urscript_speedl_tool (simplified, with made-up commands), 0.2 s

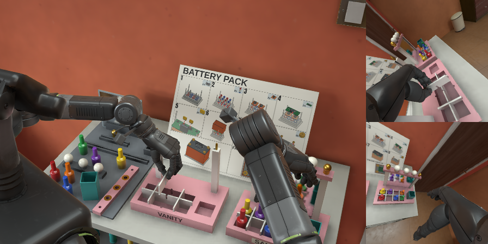R 203 697 711, 0 100 -1, 85 0 53, 96, tips 15 -12 123, 21 106 124, 4 106 125, -13 107 122, -28 104 102. L -52 921 997, 6 100 -3, -93 7 35, 0, tips 15 -40 124, 24 -54 125, 6 -55 125, -10 -42 56, -22 -42 51. Camera 1039, 0 59 80, 100 1 0

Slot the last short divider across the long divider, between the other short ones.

right: speedl(in_tool([0.000, 0.000, 0.000, 0.00, 0.00, 0.00]), a=5)
right: rq_move(0)
right: set_thumb([0.000, 0.000, 0.000])
right: set_index([0.000, 0.000, 0.000])
right: set_middle([0.000, 0.000, 0.000])
right: set_ring([0.000, 0.000, 0.000])
right: set_little([0.000, 0.000, 0.000])
left: speedl(in_tool([-0.001, -0.001, 0.088, 0.00, -0.01, 0.03]), a=5)
left: rq_move(255)
left: set_thumb([0.000, 0.000, 0.000])
left: set_index([0.000, 0.000, 0.000])
left: set_middle([0.000, 0.000, 0.000])
left: set_ring([0.000, 0.000, 0.000])
left: set_little([0.000, 0.000, 0.000])
